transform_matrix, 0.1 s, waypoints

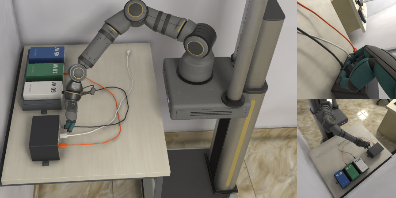R 563 174 45, 29 4 -96, 0 100 4, 6, tips 16 25 91, 15 50 91, 5 38 53. Base. Camera 413 1276 1281, -10 -71 -70, -99 9 5
matrix: -0.956 0.002 0.294 0.563 0.013 0.999 0.038 0.174 -0.293 0.040 -0.955 0.045; gripper: 0.006; thumb: 0.016 0.025 0.091; index: 0.015 0.050 0.091; middle: 0.005 0.038 0.053
base: 0.000 0.000 0.000

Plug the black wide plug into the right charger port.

matrix: -0.957 -0.050 0.285 0.567 -0.034 0.997 0.063 0.174 -0.288 0.051 -0.956 0.044; gripper: 0.000; thumb: 0.016 0.029 0.089; index: 0.016 0.046 0.090
base: 0.001 0.000 0.001
